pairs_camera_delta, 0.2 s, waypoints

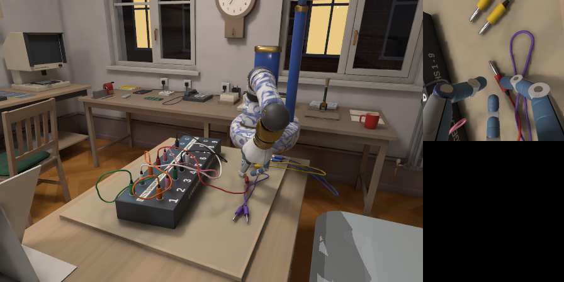R 117 98 919, -20 64 75, 32 76 -56, 25, tips 0 -20 146, 18 10 147, -18 10 147. Base. Camera 478, 1 -93 -36

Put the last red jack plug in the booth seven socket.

position x=+1 y=+7 z=+2 rotation rx=-0.3 ry=+0.0 rz=-0.1 grip=+1 index index_x=+0 index_y=+0 index_z=+0 middle middle_x=+0 middle_y=+0 middle_z=+0 | base forward=+0 left=+0 turn_left=+0.0
